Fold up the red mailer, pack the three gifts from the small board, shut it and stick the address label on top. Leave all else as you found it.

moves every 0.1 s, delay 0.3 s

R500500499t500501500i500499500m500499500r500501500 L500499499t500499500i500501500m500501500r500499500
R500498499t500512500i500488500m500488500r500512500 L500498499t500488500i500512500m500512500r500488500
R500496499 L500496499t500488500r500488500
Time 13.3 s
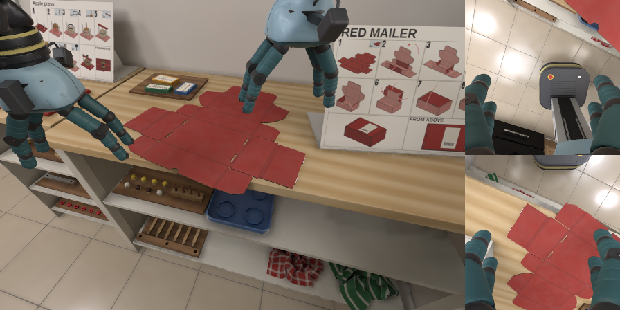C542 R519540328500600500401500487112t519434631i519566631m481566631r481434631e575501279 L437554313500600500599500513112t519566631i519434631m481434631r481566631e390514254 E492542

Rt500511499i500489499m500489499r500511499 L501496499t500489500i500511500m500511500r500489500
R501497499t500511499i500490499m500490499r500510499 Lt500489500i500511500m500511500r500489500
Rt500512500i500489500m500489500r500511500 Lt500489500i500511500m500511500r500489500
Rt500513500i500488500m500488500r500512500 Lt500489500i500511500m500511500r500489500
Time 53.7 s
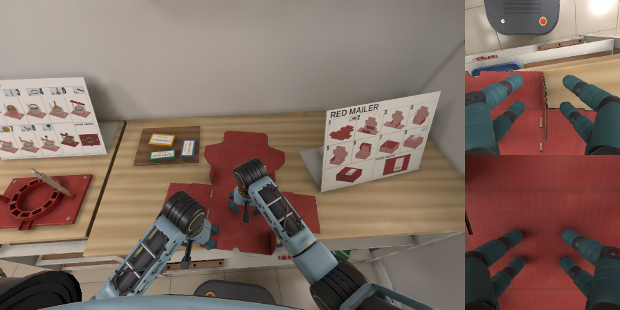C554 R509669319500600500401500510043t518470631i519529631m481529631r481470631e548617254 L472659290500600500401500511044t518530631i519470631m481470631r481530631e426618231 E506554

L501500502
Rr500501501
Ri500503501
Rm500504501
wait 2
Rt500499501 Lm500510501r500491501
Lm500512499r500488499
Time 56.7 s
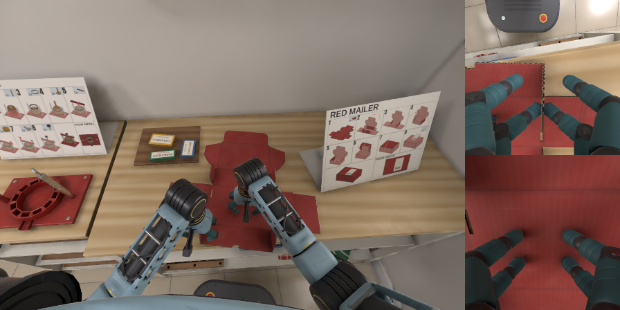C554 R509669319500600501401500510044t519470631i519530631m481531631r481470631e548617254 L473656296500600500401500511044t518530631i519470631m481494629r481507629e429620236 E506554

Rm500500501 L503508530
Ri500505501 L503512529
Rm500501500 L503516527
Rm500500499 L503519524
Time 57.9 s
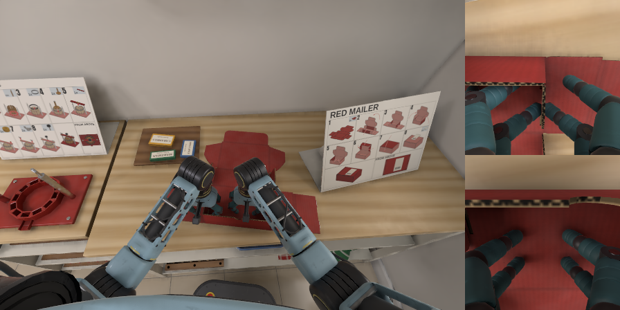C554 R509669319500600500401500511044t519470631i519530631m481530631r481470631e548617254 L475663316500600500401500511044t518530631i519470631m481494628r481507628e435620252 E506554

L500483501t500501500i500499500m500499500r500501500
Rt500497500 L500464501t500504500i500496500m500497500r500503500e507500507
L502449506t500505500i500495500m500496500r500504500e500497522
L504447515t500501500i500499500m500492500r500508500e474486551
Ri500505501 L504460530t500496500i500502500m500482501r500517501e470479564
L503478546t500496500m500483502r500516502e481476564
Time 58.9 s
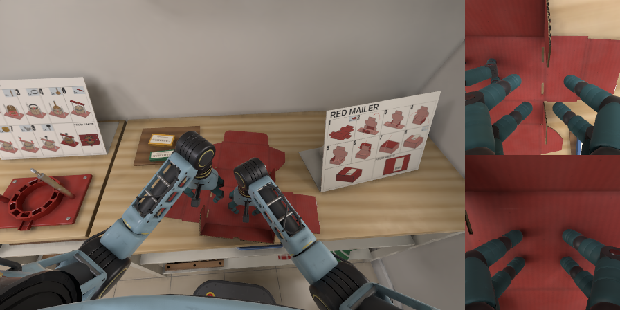C554 R509669319500600500401500511044t519470631i519530631m481530631r481470631e548617253 L477647323500600501401500511046t518531631i519469631m481477630r481523630e429616268 E506554

L504515542
Rt500497501 L503509524501500500500
hold
hold
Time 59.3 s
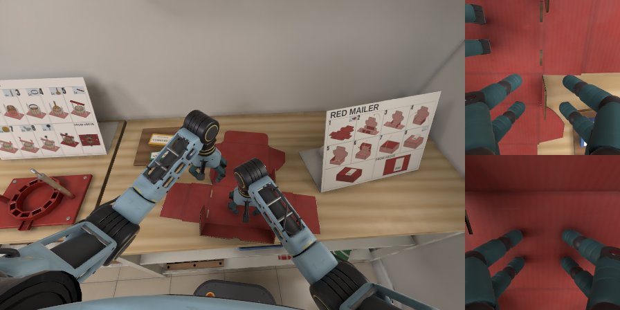C554 R508670318500600500401500511044t519470631i519530631m481531631r481470631e548617253 L478649341500600499401500511045t518530631i519469631m481471631r481529631e434609282 E506554

hold
hold
Rm500499500 L500508500
Rm500499501r500501501 L500515500
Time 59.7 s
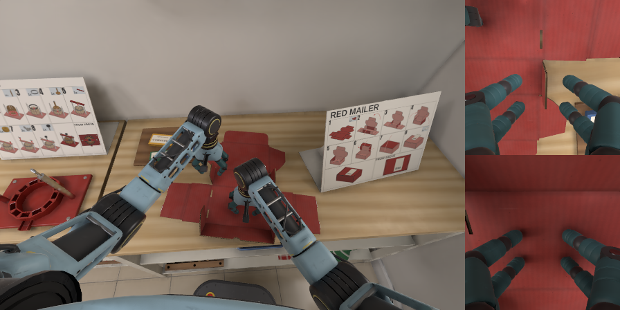C554 R508670318500600500401500511044t519470631i519530631m481530631r481470631e548617253 L479652347500600500401500511045t518530631i519469631m481470631r481529631e436607285 E506554

L500521500
L500522499
L500517500
hold
hold
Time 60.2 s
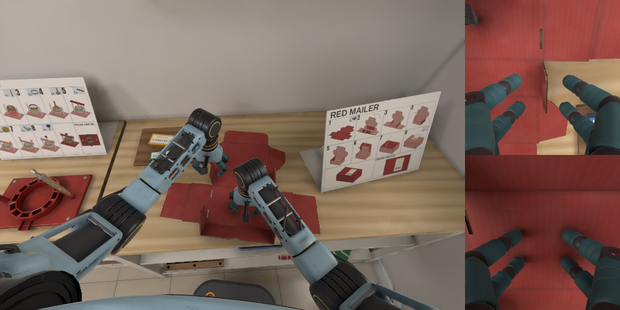C554 R508670318500600500401500511044t519470631i519530631m481530631r481470631e548617253 L479655348500600500401500511045t518530631i519469631m481470631r481529631e437607285 E506554

Rr500502500
Rt500498501
hold
Lm500508500r500492501
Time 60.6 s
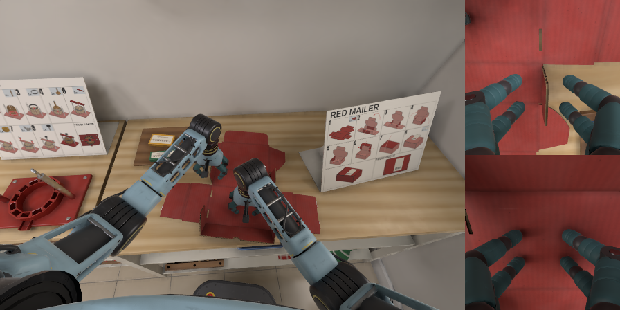C554 R508669318500600501401500511044t519470631i519530631m481530631r481470631e548617253 L479659348500600500401500511045t518530631i519469631m481470631r481529631e437608284 E506554

Lm500510500r500490500
Lm500512499r500489499
Lm500512498r500488498
Lm500512498r500488498
Lm500511498r500489498
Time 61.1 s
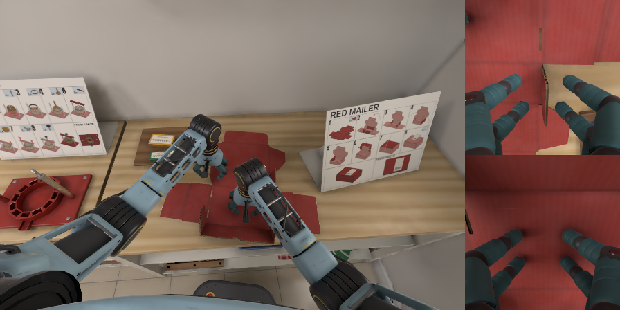C554 R508669318500600500401500511044t519470631i519530631m481530631r481470631e548617253 L479659348500600500401500511045t518530631i519469631m481478631r481522631e437608284 E506554

Lm500511498r500489498
Lm500509498r500491498
Lm500510497r500489496
Rm500498500 Lm500513495r500487495
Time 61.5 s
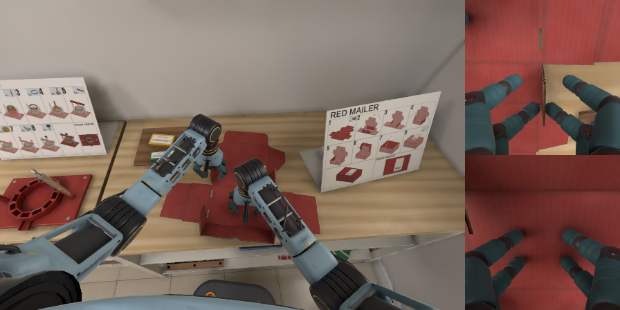C554 R508669318500600500401500511044t519470631i519530631m481530631r481470631e548617253 L479659348500600500401500511045t518530631i519469631m481491629r481509629e437608284 E506554

Lm500514493r500486493
Lm500514492
Lr500486492
Lm500514492
hold
L501500499
L500498496
L500495492
Rt500497500r500502499 L499491485
L498490479
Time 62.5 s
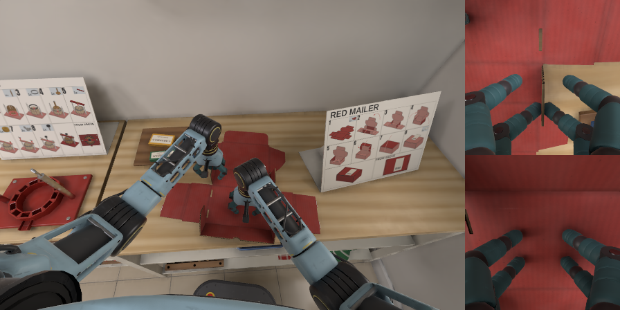C554 R508669318500600500401500511044t519470631i519530631m481530631r481470631e548617253 L479659348500600500401500511045t518530631i519469631m481493629r481507629e437608284 E506554

L498490474
Ri500506502m500498500r500500501 L497492472
Rt500498501r500499501 L497496470
L498499469
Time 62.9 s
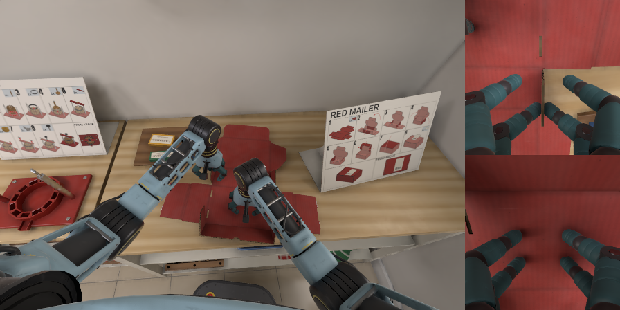C554 R508669318500600500401500510044t519470631i519530631m481530631r481471631e548617253 L478657344500600500401500511045t518530631i519469631m481493629r481507629e435609282 E506554

Rm500499500r500498501 L498504470
L498507470
Rt500498501i500506501r500497500 L498511472
Rm500501500 L498515473
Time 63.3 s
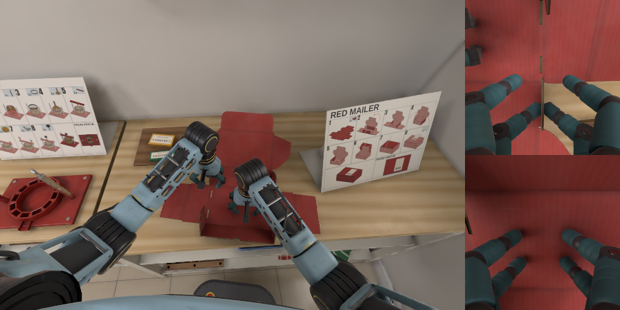C554 R508669318500600500401500510044t519470631i519530631m481529631r481472631e548617253 L477655336500600501401500511045t518530631i519469631m481493629r481507629e431612276 E506554

Rr500496500 L498519475
Ri500506501m500501500 L498521478
Rm500501500r500499500 L499517485
Rr500501500 L499511491
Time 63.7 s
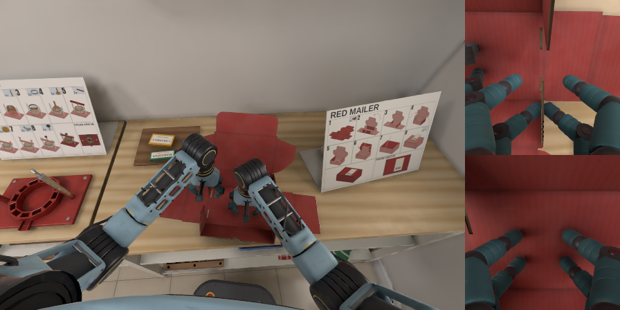C554 R508669318500600500401500510044t519470631i519530631m481529631r481471631e548617253 L477658328500600501401500511045t518530631i519469631m481494629r481507629e428615270 E506554

Rm500501500
Rm500502500
hold
hold
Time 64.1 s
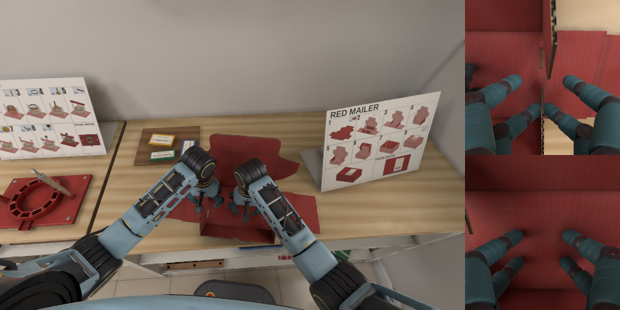C554 R508670318500600500401500510044t519470631i519530631m481529631r481469631e548617254 L476663323500600501401500511045t518530631i519469631m481494629r481507629e426616266 E506554

R503487498r500501500
R505466497e500501497
R508445496t500498500m500500501
R511435494t500501499i500498499m500499500
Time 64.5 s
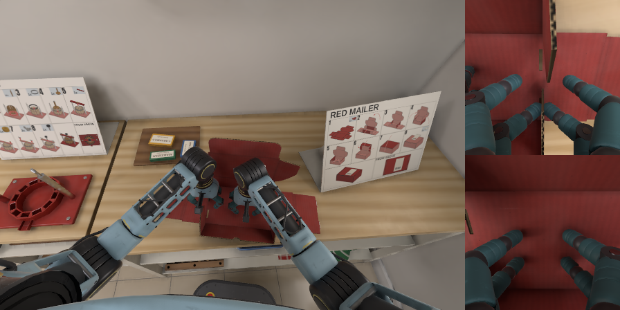C554 R508669318500600500401500510044t519470631i519530631m481530631r481469631e548617253 L476663322500600500401500511045t518530631i519469631m481494629r481507629e426616265 E506554

R520443489t500502499i500496499
R530454486i500496499e544497512
R542468480e570493513
R553477474i500498500e585489508
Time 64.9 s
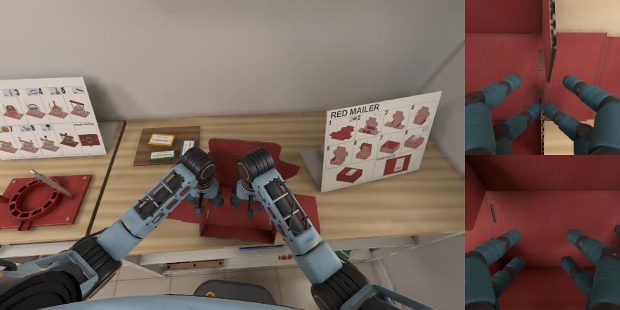C554 R511654317500600501401500511049t519469631i519534632m481531631r481470631e549617252 L476663322500600500401500511045t518530631i519469631m481494629r481507629e425616265 E506554

R550485474e573488499
R535491481e547491496
R518496489
hold
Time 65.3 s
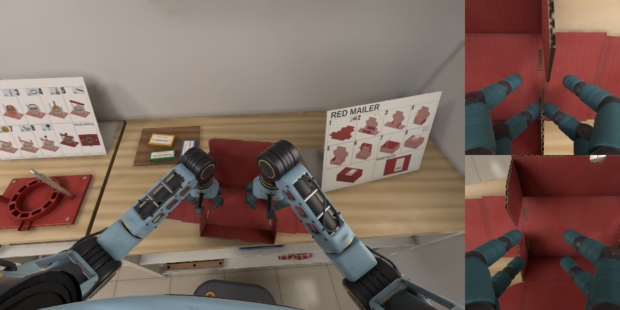C554 R523644311500600502401500511045t519470631i519531631m481530631r481470631e565616254 L476663322500600500401500511045t518530631i519469631m481494629r481507629e425616265 E506554

hold
hold
hold
R500517500e508497501
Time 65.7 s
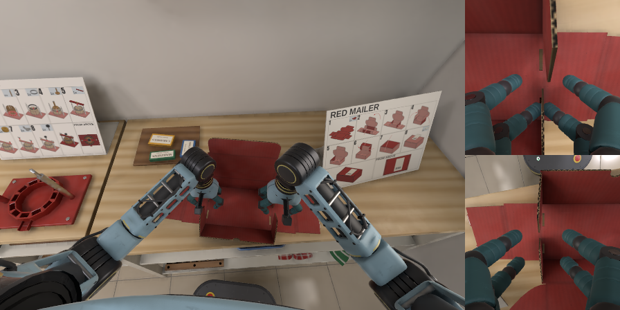C554 R529643308500600501401500511044t519470631i519530631m481530631r481470631e576614253 L476663322500600500401500511045t518530631i519469631m481494629r481507629e425616265 E506554

R500533500e512496498
R500545500
R501546499
R500534499
R500520499
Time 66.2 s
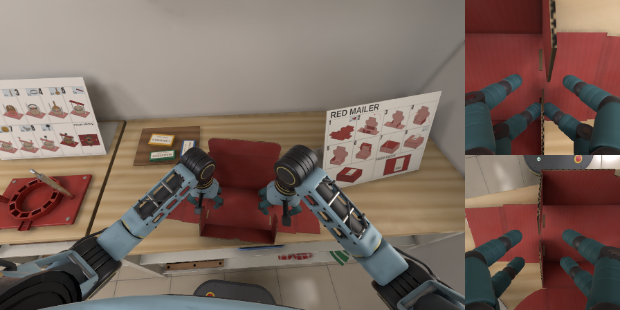C554 R529646308500600500401500511044t519470631i519530631m481530631r481470631e578613253 L476663322500600500401500511045t518530631i519469631m481494629r481507629e425616265 E506554

hold
hold
hold
hold
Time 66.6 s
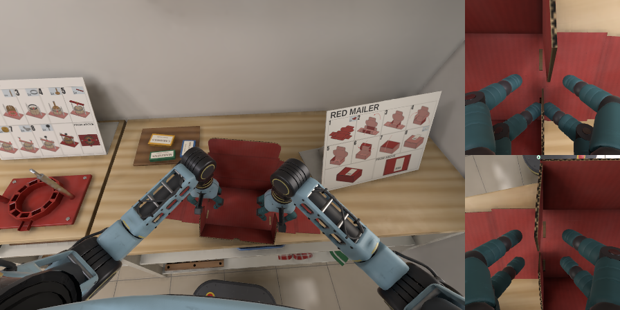C554 R529658308500600500401500511044t519470631i519530631m481530631r481470631e579613251 L476663322500600500401500511045t518530631i519469631m481494629r481507629e425616265 E506554

Rt500508500i500493500
Rt500515501i500490500
Rt500516500i500488499
Rt500517498i500488498
Rt500515497i500488498
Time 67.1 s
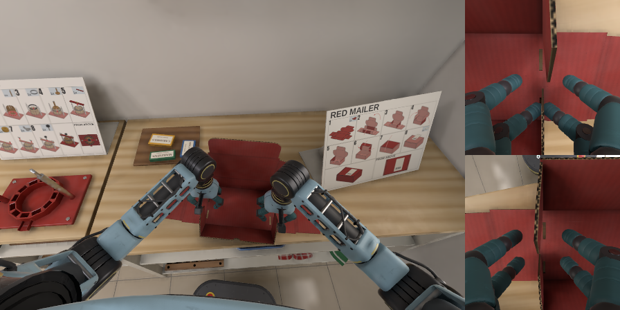C554 R529659308500600500401500511041t519472631i519529631m481530631r481470631e579613251 L476663322500600500401500511045t518530631i519469631m481494629r481507629e425616265 E506554

Ri500489498
Ri500489497
Rt500503499i500489497
Rt500505497i500489496
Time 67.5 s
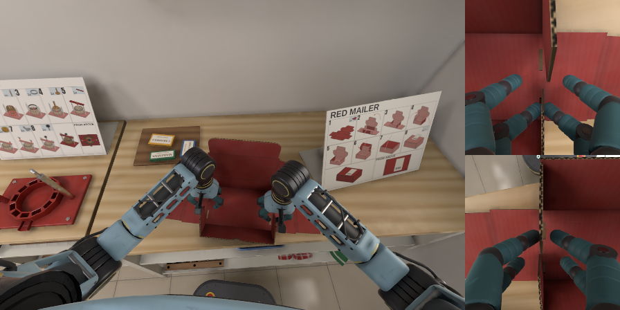C554 R529659308500600500401500511006t519493630i519515630m481530631r481470631e579613251 L476663322500600500401500511045t518530631i519469631m481494629r481507629e425616265 E506554

Rt500507496
Rt500509495i500490496
Rt500511494
Rt500513494
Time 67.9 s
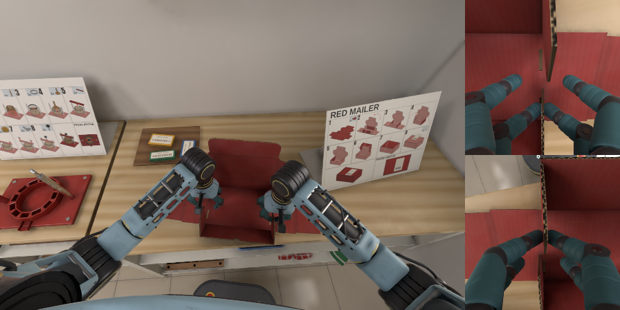C554 R529659308500600500401500511000t519495630i519510630m481530631r481470631e579613251 L476663322500600500401500511045t518530631i519469631m481494629r481507629e425616265 E506554

hold
hold
hold
R500502505
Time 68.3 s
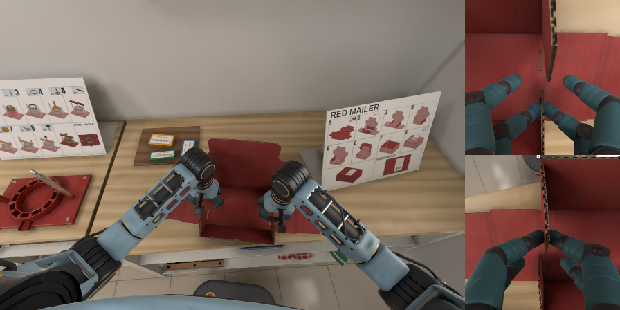C554 R529659308500600500401500511000t519497629i519511630m481530631r481470631e579613251 L476663322500600500401500511045t518530631i519469631m481494629r481507629e425616265 E506554

R501505511
R502509515
R502512516
R501514515
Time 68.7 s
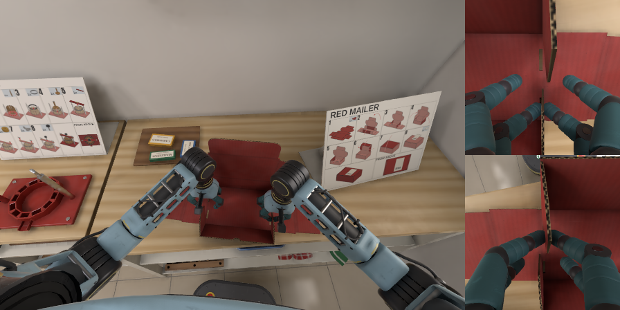C554 R529659309500600500401500511000t519498629i519511630m481530631r481470631e579613251 L476663322500600500401500511045t518530631i519469631m481494629r481507629e425616265 E506554

R501516514
R501518512
R501518509
R501514506
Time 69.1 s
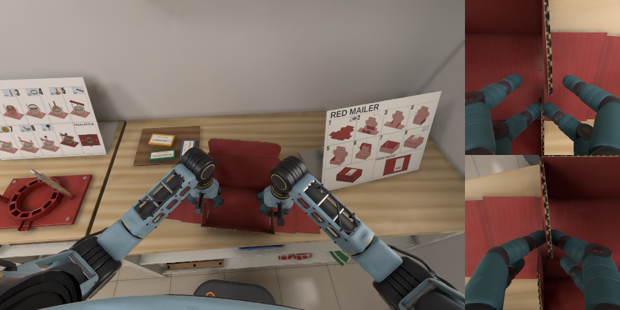C554 R530662314500600500401500511000t519498629i519512631m481530631r481470631e578613254 L476663322500600500401500511045t518530631i519469631m481494629r481507629e425616265 E506554

hold
hold
hold
Rt500497501
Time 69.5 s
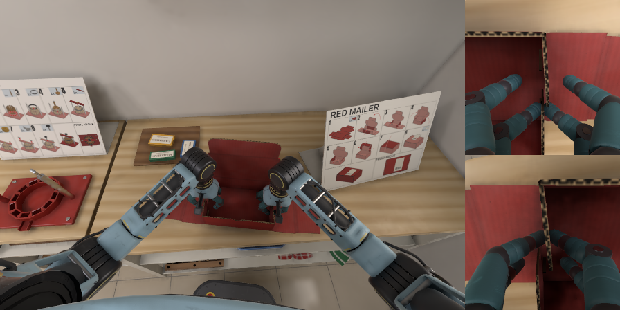C554 R530667317500600499401500511000t519499628i519513631m481530631r481470631e576613256 L476663322500600500401500511045t518530631i519469631m481494629r481507629e425616265 E506554

Rt500495501
Rt500499499i500492498m500493500r500508500
Rt500506497i500485493m500491501r500509501
R500501499t500513494i500486493m500486498r500514498
Rt500518492m500486497r500514497
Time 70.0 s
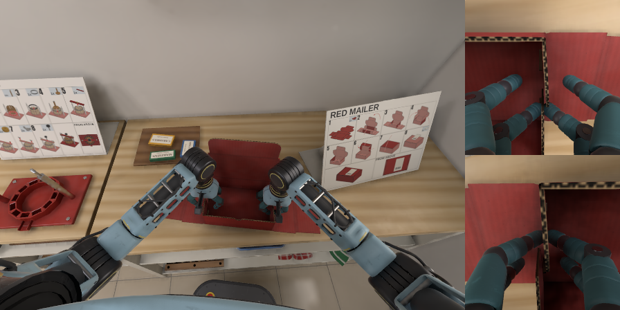C554 R531668317500600500401500510000t519495629i519510630m481530631r481470631e576613256 L476663322500600500401500511045t518530631i519469631m481494629r481507629e425616265 E506554

Rt500519491i500486493m500486496r500514496
Rt500517491i500484492m500487496r500513496
Rt500515492i500482491m500488496r500512496
Rt500514492m500489496r500511496
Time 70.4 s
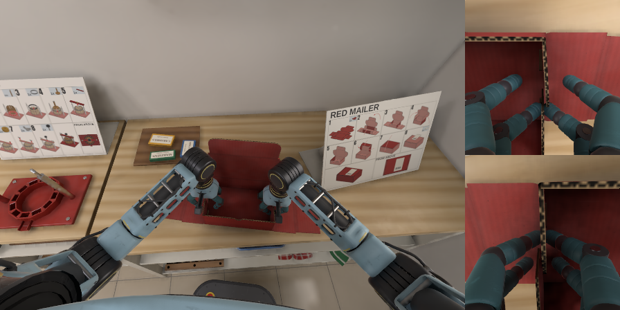C554 R531668317500600500401500511000t519496629i519509630m481517630r481483630e576613256 L476663322500600500401500511045t518530631i519469631m481494629r481507629e425616265 E506554

Rm500489496r500511496
hold
Rr500511495
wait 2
R499502500 Lt500495500i500505499m500495502r500505502
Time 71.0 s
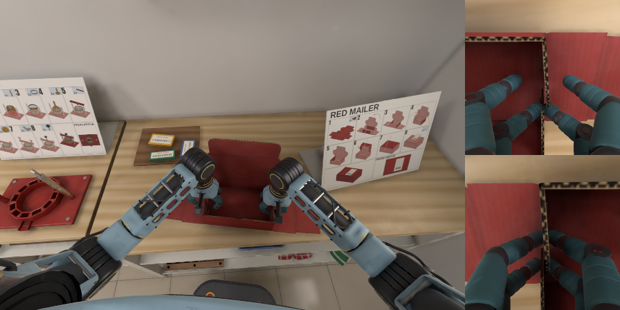C554 R531668317500600500401500510000t519498629i519511630m481507628r481493628e576613256 L476663322500600500401500511045t518530631i519469631m481494629r481507629e425616265 E506554

R499503500
Lt500495500i500505500
R499503499 L500496500t500496500i500504500
R499505499503500500500 L500477501m500487501r500512501e504500503
R498507499507500499500 L498456502500500499500i500502500
R498509499509500499500 L485449502500500496500r500509500
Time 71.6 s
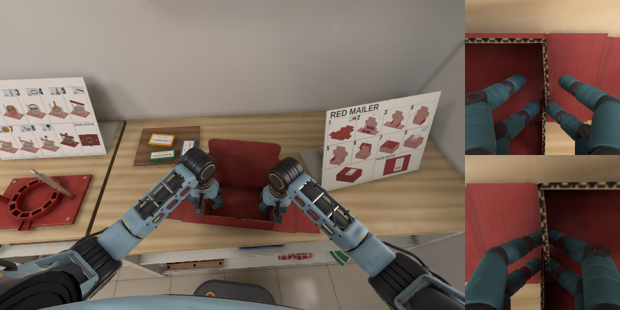C554 R530668317500600500401500510000t519498629i519511630m481507628r481493628e576613256 L476663322500600500401500511035t518525631i519474631m481489630r481512631e425616265 E506554

R498511499510500499500 L468457501499500492500
R498511499508501499500 L448476500498500488500e454491487
L434493501497500484500e443488476
L427509505497500481500e444486470
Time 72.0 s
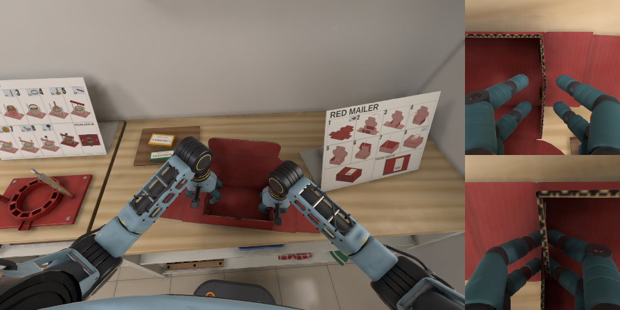C554 R530668318500600506401500510000t519498628i519511629m481507628r481493628e577613255 L474652323502600500401502511030t518523631i519476631m481478631r481522631e425616267 E506554

L426521509497500479500e455487469
L430532514498500478500e469489476
L437537517498500479500
L455530514499499485500
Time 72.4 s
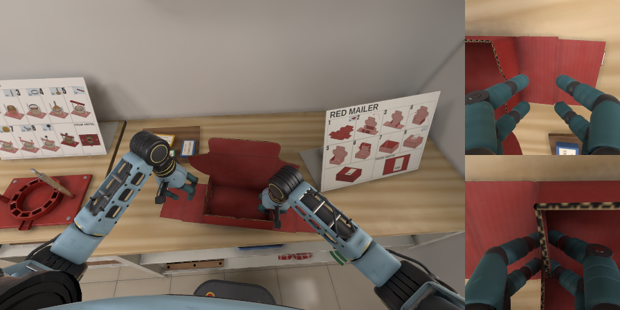C554 R530668318501599511401500511000t518498628i519511629m481507628r481493628e578613253 L456650323519598498403520511030t518523631i519477631m481477631r481523631e411613261 E506554

L473518509
hold
hold
hold
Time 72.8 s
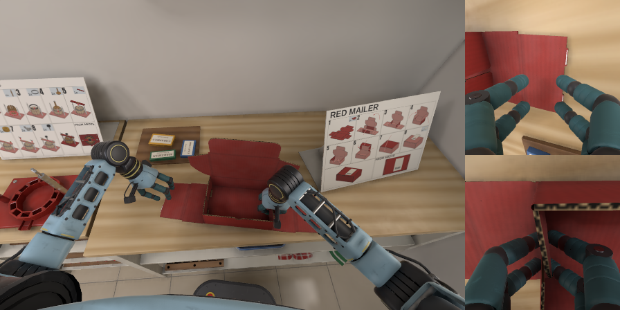C554 R530668318501599511401500511000t518498628i519511629m481507628r481493628e578614253 L438659328540592495409540510030t518523631i519477631m481477631r481523631e403610256 E506554

hold
hold
hold
L501501501
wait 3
L500513501500500499500t500495500i500504500m500506500r500495500
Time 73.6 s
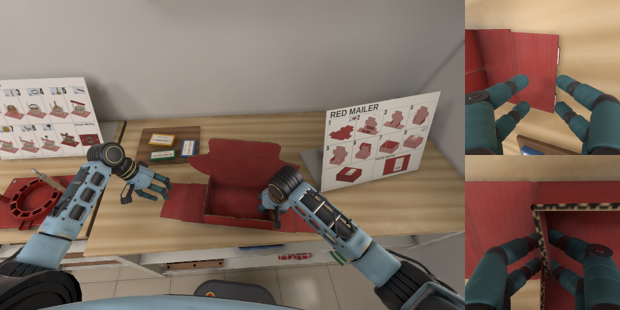C554 R530668318501599511401500511000t518499628i519511629m481507628r481493628e578614253 L436660328540591496409541510030t518523631i519477631m481477631r481523631e403610255 E506554

R500509500 L499524501500500498500
L499526500t500495500i500504500m500506500r500495500
L500520500t500497500i500504500r500496500
L501513500t500498499i500504499m500505498r500496498
L502509500t500492497i500513496m500514495r500487495
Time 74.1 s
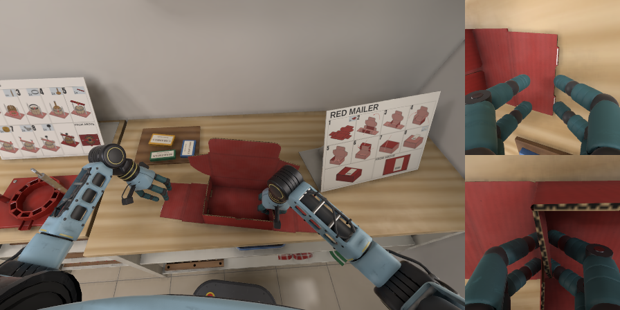C554 R530668318501599511401500511000t518499628i519511629m481507628r481493628e578614253 L436663328541591496410542510024t518519631i519479631m481480631r481520631e403610256 E506554

L505506500t500498499i500503499m500504499r500496499
L507503500t500495498i500508497m500508497r500492497
L509501500t500504502i500495503m500493503r500506503
L510500500i500495502
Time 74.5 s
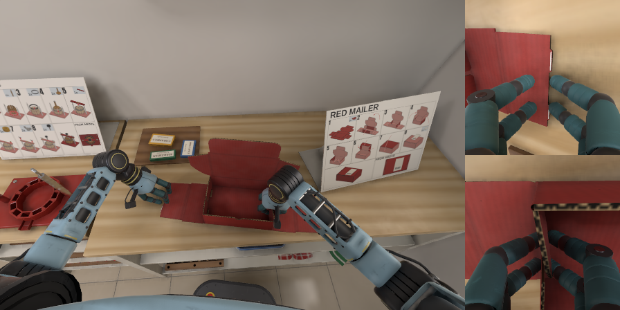C554 R530668318501599511401500511000t518499628i519511629m481507628r481493628e578614253 L437669328542591496410542510013t518514630i519485630m481488630r481513629e404611255 E506554

L508500500r500507503
L507501500m500496501r500506502
L505498500499500498500t500501501r500506502
L505491500499500496500
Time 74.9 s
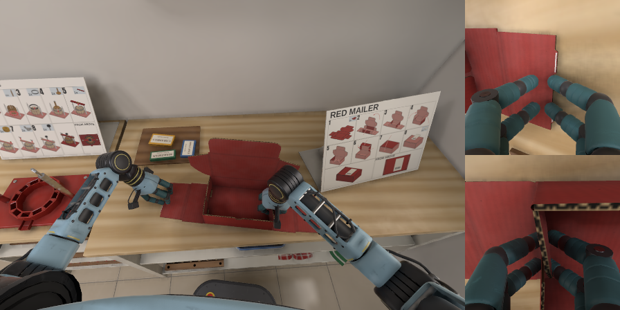C554 R530668318501599511401500511000t518499628i519511629m481507628r481493628e578614253 L438669328542591496410542510012t518514630i519486630m481488630r481511629e405611255 E506554

L507481500499500493500r500505502
L510470500499500491500r500502501
L517463499499500488500t500495499r500499500
L524463498498500487500t500493498r500498499
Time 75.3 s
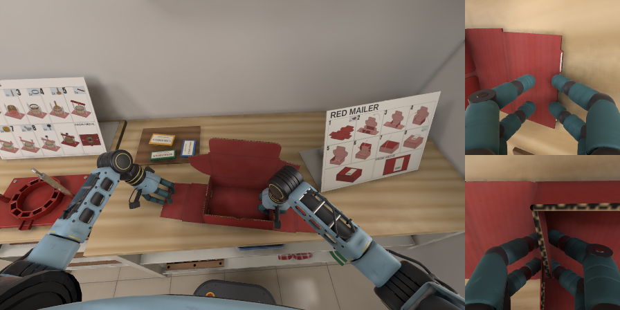C554 R530668318501599511401500511000t518499628i519511629m481507628r481493628e578614253 L440668328543590496410543510019t518519632i519484631m481484631r481516631e405611255 E506554

L522472498499500489500t500490498r500498499
L518484499t500487497
Lt501486497
hold
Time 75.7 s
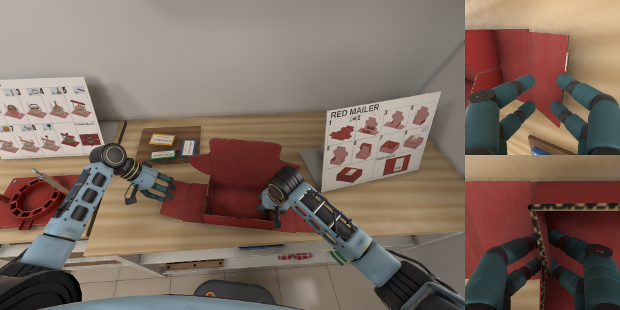C554 R530668318501599511401500511000t518499628i519511629m481507628r481493628e579614253 L443658328551586495415551509024t518524633i519484631m481484631r481518632e405611255 E506554

hold
Lt500497499
Lt500502501r500503502
L504503500499500499500t499505501r500503502
